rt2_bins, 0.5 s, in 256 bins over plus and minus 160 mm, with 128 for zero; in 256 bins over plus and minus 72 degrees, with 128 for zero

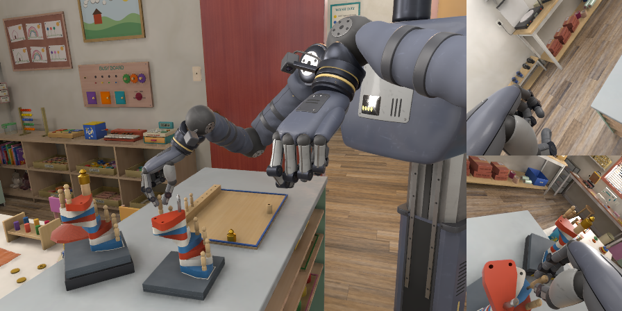R 507 -339 203, 6 1 -100, 89 -46 5, 5, tips 15 35 124, 24 55 126, 6 55 125, -10 43 56, -22 42 51. L 452 115 353, 0 0 -100, -98 -18 0, 9, tips 18 -30 106, 18 -64 107, 7 -44 74, -10 -40 66, -22 -39 59. Base. Camera 782 494 541, -49 -83 -26, -85 52 -5

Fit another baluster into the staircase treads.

0 128 128 139 131 142 128 168 128 119 128 128 141 128 128 141 128 128 126 133 128 127 132 128 128 128 128 128 128 230 128 128 128 128 128 128 128 128 128 128 128 128 128 128 128 128 128 128
